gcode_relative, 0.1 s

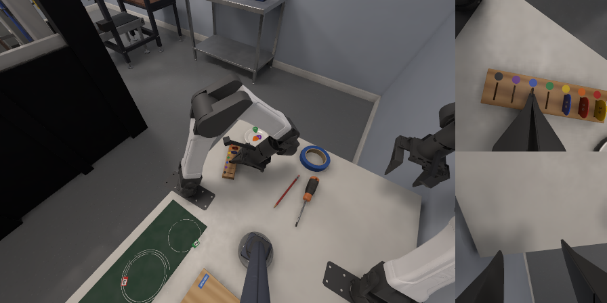R 397 -297 127, 2 1 -100, 1 100 1, 75. L 233 209 38, -16 45 -88, 94 34 0, 0. Camera -98 37 635, 49 29 -82, 51 -86 0

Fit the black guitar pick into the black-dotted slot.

T2 G91 G1 X0.1 Y-0.1 Z2.8 A0.0 B0.0 C0.0 S0.0
